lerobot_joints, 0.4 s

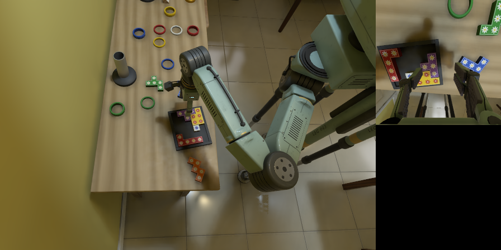R joints -63 94 77 127 -101 -98 113, 598 -6 70, 0 0 -100, 3 -100 0, 71. Torso joints 605. Base. Camera 699 395 809, -12 -39 -91, -99 9 9
{"j1.pos": -63.0, "j2.pos": 94.0, "j3.pos": 76.5, "j4.pos": 127.3, "j5.pos": -101.4, "j6.pos": -98.1, "j7.pos": 112.6, "grip.pos": 59, "t1.pos": 605.4, "forward.pos": 0.0, "left.pos": 0.0, "turn_left.pos": 0.0}

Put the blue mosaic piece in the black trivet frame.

{"j1.pos": -49.4, "j2.pos": 93.2, "j3.pos": 78.6, "j4.pos": 125.6, "j5.pos": -99.2, "j6.pos": -97.2, "j7.pos": 124.5, "grip.pos": 74, "t1.pos": 605.9, "forward.pos": -0.1, "left.pos": 0.0, "turn_left.pos": 0.0}
